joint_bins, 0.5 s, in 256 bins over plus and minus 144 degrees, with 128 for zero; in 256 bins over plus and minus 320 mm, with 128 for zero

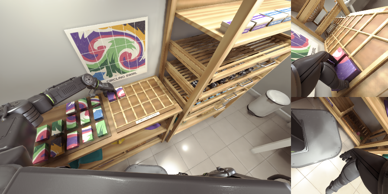R joints 11 20 -108 44 10 -22 63, 82 -216 512, -49 -34 -80, 66 46 -60, 81, tips 13 -10 103, 18 89 104, 3 90 105, -11 90 102, -24 88 86. L joints 56 49 -75 70 103 -46 -59, 573 264 898, 6 3 -100, -46 89 0, 31, tips 12 -9 105, 12 -67 105, 5 -37 53, -8 -36 47, -18 -35 43. Torso joints 827. Base. Camera 127 4 1489, 60 3 -80, 5 -100 0

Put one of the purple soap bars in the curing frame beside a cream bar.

128 128 128 128 128 128 128 255 128 128 128 128 128 128 128 128 128 128 128 128 128 128 128 128 128 128 128 128 128 128 50 128 128 128 128 128 128 128 128 128 128 128 128 128 128 128 128 128 128 128
